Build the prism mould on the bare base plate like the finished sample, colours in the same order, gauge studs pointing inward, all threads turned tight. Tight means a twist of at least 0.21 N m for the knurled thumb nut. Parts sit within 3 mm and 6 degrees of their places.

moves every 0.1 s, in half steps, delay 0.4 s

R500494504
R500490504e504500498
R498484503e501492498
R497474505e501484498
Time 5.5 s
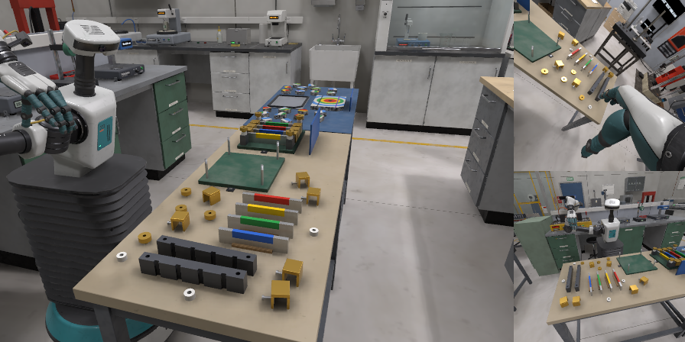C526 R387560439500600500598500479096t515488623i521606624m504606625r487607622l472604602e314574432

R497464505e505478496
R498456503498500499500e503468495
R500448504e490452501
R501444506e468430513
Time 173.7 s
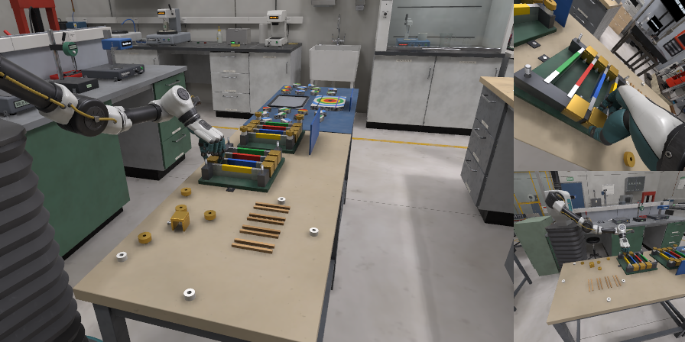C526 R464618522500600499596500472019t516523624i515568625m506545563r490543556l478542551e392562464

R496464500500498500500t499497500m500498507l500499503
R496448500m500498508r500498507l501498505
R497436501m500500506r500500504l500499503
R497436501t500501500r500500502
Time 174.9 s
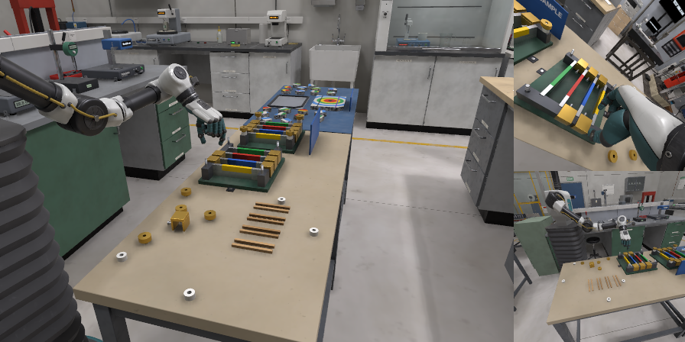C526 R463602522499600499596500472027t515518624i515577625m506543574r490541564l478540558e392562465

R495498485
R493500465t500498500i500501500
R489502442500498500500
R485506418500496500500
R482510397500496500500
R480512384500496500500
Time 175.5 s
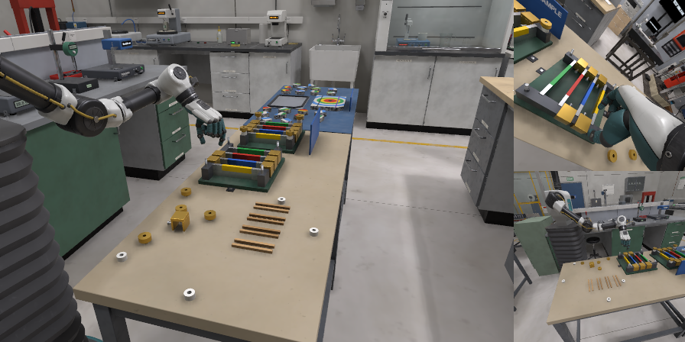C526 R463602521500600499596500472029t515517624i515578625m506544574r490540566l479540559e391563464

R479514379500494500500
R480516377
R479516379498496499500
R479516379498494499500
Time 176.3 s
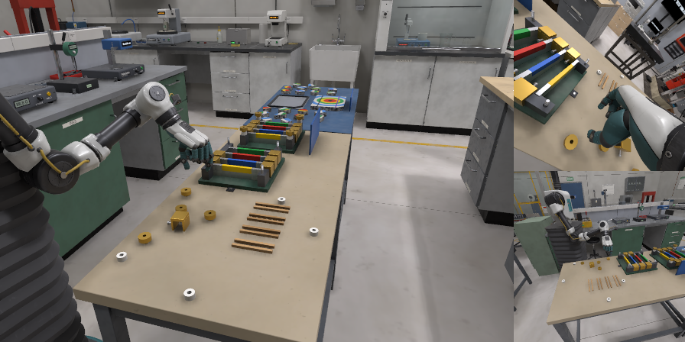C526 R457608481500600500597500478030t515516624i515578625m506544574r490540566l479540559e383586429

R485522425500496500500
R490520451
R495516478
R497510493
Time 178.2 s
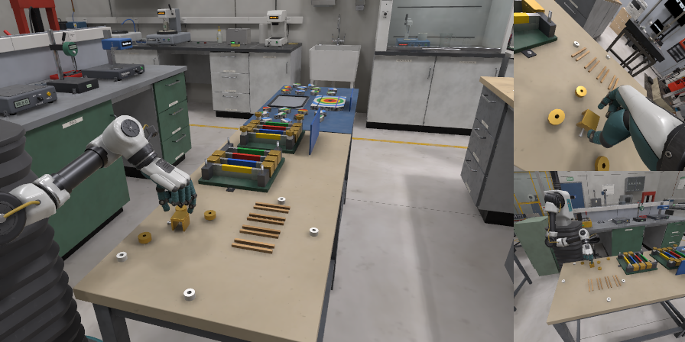C526 R451618444500600500599500483030t515516624i515578625m506544574r490540566l479540559e383585382

R499514502
R499506502
hold
hold
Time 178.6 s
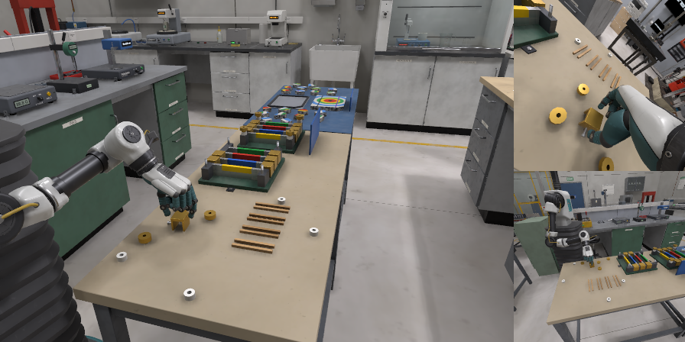C526 R451622444500600500599500483030t515516624i515578625m506544574r490540566l479540559e381586383

hold
Rt500506500i500495500
hold
Ri500495500
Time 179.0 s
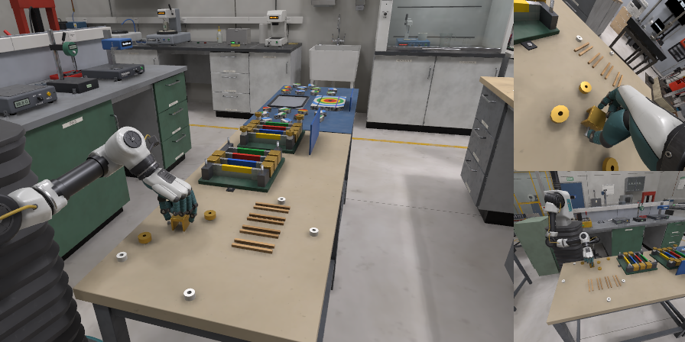C526 R451624444500600500599500483030t515516624i515578625m506544574r490540566l479540559e380586383

Rt500504500i500495500
Rt500504500i500495500
Rt500504500i500494500
Rt500501500i500499500
Rt501505499i501494499
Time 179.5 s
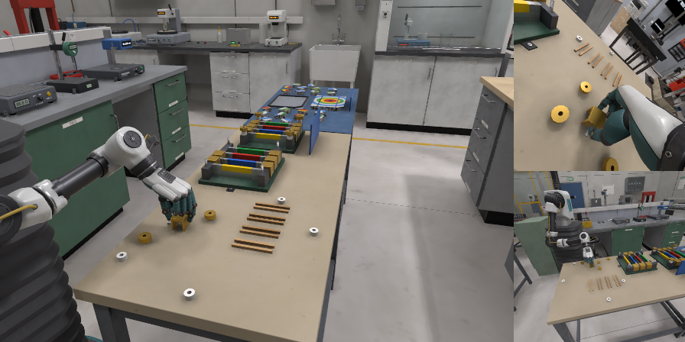C526 R451624444500600500599500483022t515521625i515573625m506543574r490540566l479540559e380586383

Rt501510497i502489497m500500497r500500497l500500498
Rt501515496i502484496
Rm500500497r500500497l501500497
Rm500500497r500500497
R499496502500502500500m500500497r500500497l501501498
Rm500500497r500500497l500500498
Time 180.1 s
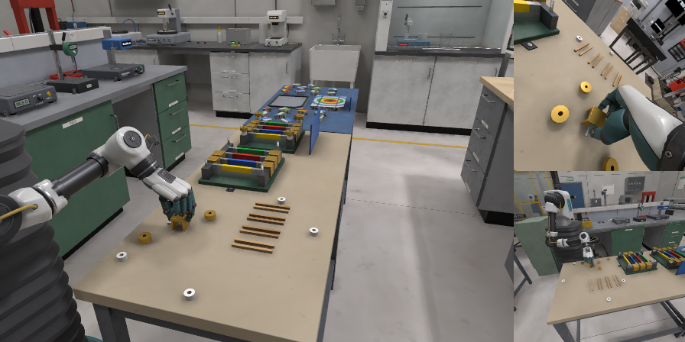C526 R451624444500600500599500483018t515524624i516570626m506544573r490540565l479540559e380586383

R499492502500500500500
R499484502m500500497r500501497l500500498
R499468502
R499450502m500500497l500501498
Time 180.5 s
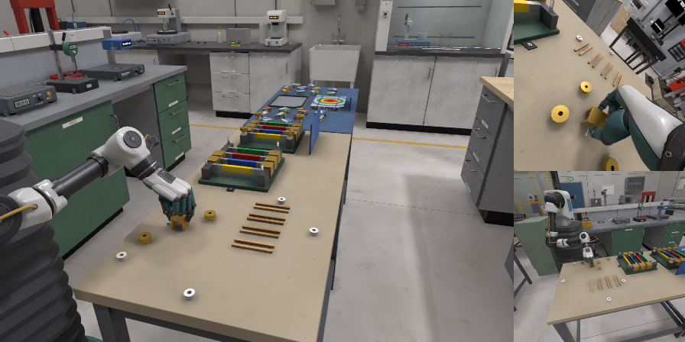C526 R451624444500600500598500483017t515524624i515569625m506544569r490540561l479540556e380586383

R499430502
R498416503m500501498r499501499l500501498
R500412504
R499422502
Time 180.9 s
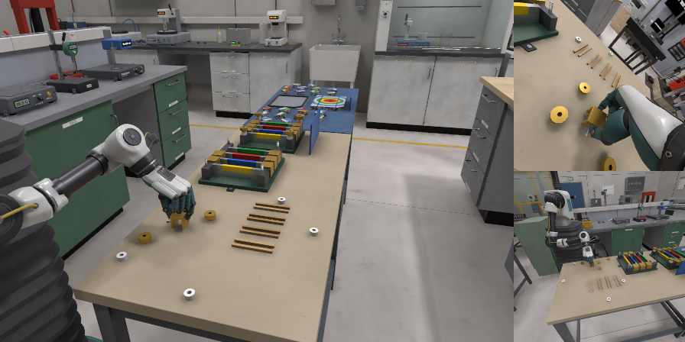C526 R451622444500600500598500483017t515524624i515569625m506544566r490541558l479540553e381586383

R499440502r500501499
R499458502
R498476503
hold
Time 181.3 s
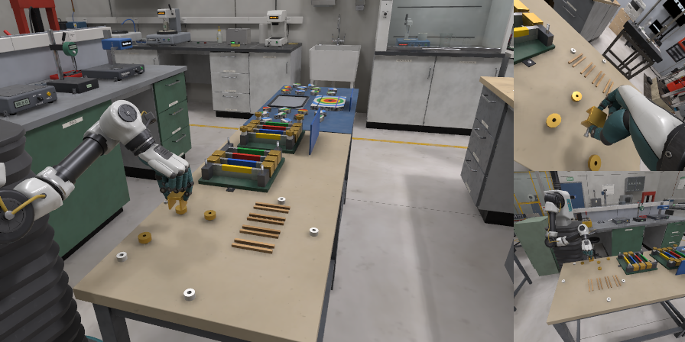C526 R451607444500600500598500483017t515524624i515569625m506544563r490541557l478541551e388584383

hold
hold
hold
B500500501
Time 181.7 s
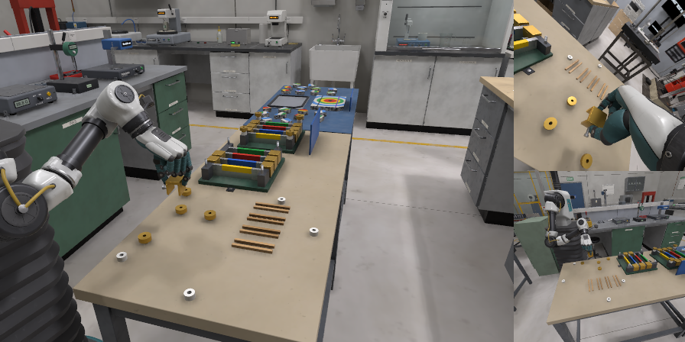C526 R451598444500600500598500483018t515524624i515569625m506545563r490542556l478541551e393583383

B502499507
B506497520
B511495535
B516494550
R503498507 B520493561
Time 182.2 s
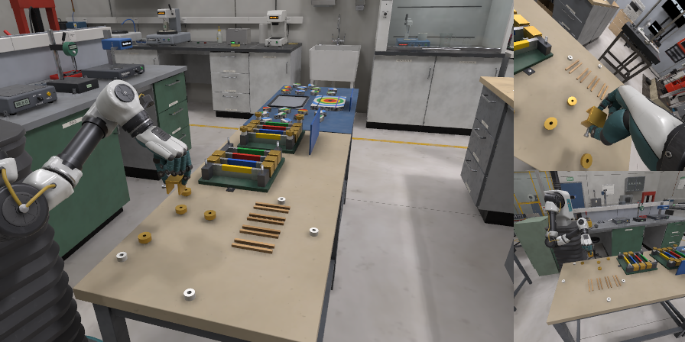C526 R451598445500600500599500483018t515524624i515569625m506545563r490542556l478541551e393583384

B522492569
B524491574
B525491576
B525491576
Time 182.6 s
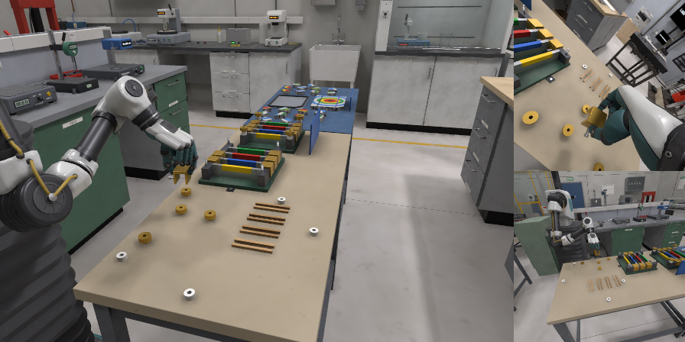C526 R453598461500600500600500494018t515524624i515569625m506545563r490542556l478541551e400583393

B522492570
B520492563
B516493552
B512495539
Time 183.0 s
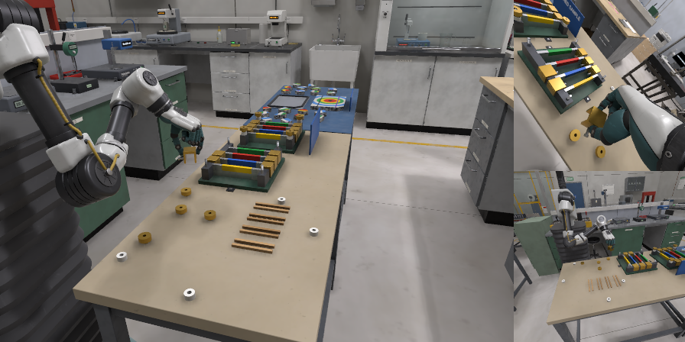C526 R451598495500600500599500515018t515524624i515569625m506545563r490542556l478541551e414583415

B508497525
B504499511
hold
hold
